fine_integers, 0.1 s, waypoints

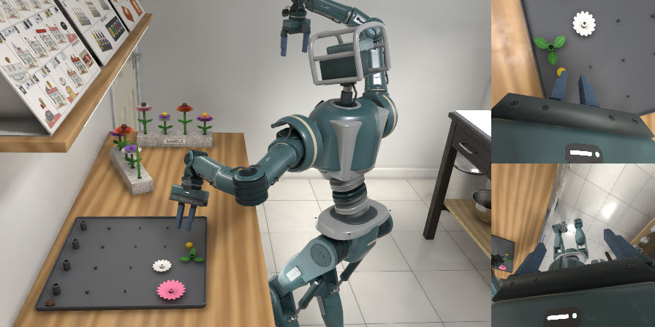R 395 -132 485, 0 0 -100, 0 -100 0, 110. L 170 557 72, -23 41 -88, 87 49 1, 23. Base. Camera -841 1236 899, 66 -61 -45, -66 -75 4
39530,-13199,48463,-31402,20,17,11000,16960,55688,7165,-13574,-23317,-3476,2321,0,0,0

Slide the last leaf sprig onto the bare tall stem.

39524,-13237,48451,-31403,21,10,11000,12351,55754,7165,-11260,-24650,-2680,2321,-43,25,2
